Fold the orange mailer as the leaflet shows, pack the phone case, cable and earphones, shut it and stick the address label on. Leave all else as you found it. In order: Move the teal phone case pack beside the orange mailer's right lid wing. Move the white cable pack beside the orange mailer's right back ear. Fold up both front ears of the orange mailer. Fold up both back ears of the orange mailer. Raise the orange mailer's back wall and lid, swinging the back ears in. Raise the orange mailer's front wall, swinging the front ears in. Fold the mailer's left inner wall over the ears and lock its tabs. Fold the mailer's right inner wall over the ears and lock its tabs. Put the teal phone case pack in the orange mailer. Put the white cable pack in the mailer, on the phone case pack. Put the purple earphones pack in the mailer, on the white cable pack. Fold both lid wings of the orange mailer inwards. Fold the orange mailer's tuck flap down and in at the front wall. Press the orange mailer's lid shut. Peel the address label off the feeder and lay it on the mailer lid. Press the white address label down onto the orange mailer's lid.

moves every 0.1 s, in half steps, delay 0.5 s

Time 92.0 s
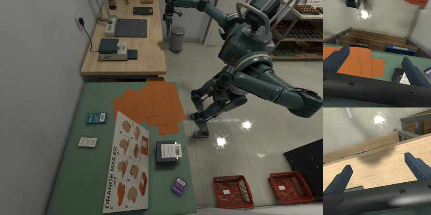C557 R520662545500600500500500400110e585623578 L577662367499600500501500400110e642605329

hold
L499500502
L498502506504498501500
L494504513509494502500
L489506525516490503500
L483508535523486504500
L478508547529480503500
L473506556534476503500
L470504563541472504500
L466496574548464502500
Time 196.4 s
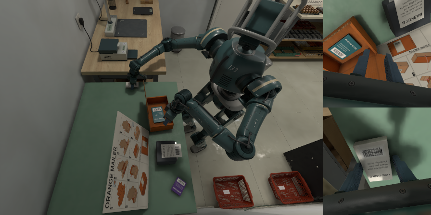C557 R450720445479598505506507400064e518658492 L515675342475597495446482418032e583634294

hold
R500500500500500500496
R500490500
R500448500e494472510
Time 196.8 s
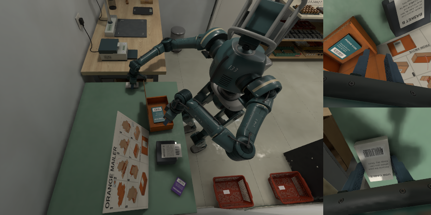C557 R450720445479598506506507400056e518658492 L515675342475597495446482418032e583634294

R501402498
R513380498
R532390493
R566424488498498499500
R601462481498496499500
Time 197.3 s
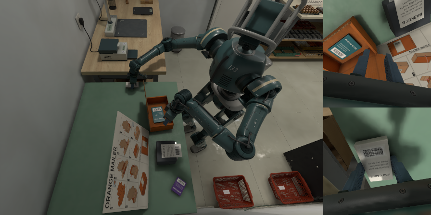C557 R450716445479598506506507400055e518656493 L515675342475597495446482418032e583634294

R619490478498496499500
R621500475498496499500
R623506473497496497500e519502530
R620506471497496497500
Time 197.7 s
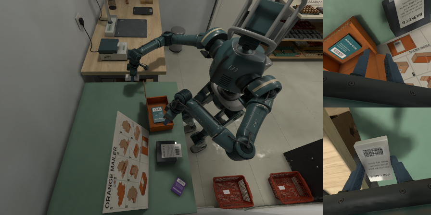C557 R458694443479598505507506400055e518648498 L515675342475597496446482418032e583634294

R607506452497496497500
R586506426497496497500
R553506398497494500500
R525504382497494500500
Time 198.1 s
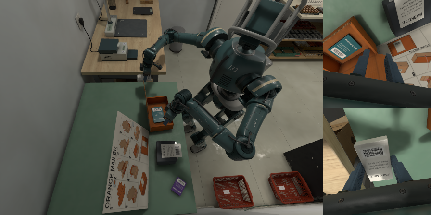C557 R483693438478598503510505401055e523649506 L515675342475597496446482418032e583635294

R511504376e460516384
R509502376496496499500
R509502376
R509506379497496500500
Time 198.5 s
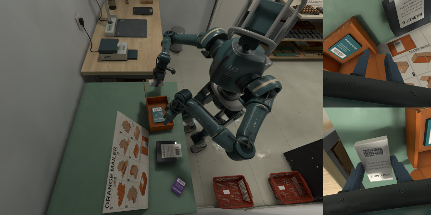C557 R501694424479598500513503401055e519653498 L515675342475597495446482418032e583635294

R508520389497494500500
R507532406
R504526443497498500500
hold
